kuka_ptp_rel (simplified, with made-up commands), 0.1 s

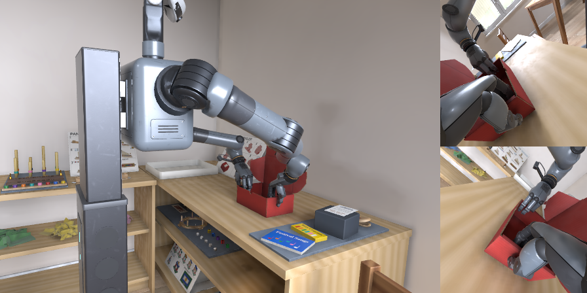R joints 61 23 -73 62 99 -46 -54, 596 36 816, 4 1 -100, 3 100 1, 6, tips 16 37 120, 25 60 123, 6 60 122, -13 42 57. L joints 37 48 -42 71 98 -69 -82, 572 259 816, 4 0 -100, 1 100 0, 20, tips 17 -28 123, 25 -65 124, 6 -65 124, -13 -39 62. Torso joints 717. Base. Camera -238 -894 1216, 50 86 -13, 86 -50 3

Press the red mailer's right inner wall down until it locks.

R: PTP_REL {A1 -0.01, A2 0.05, A3 0.01, A4 0.06, A5 0.00, A6 0.01, A7 0.00}
R: GRIP(0.0)
R: SET_middle({middle_x 0.0, middle_y -1.1, middle_z -0.4})
L: PTP_REL {A1 -0.01, A2 0.02, A3 -0.01, A4 0.07, A5 -0.02, A6 0.01, A7 0.06}
L: GRIP(20.5)
L: SET_ring({ring_x 0.1, ring_y -0.1, ring_z 1.4})
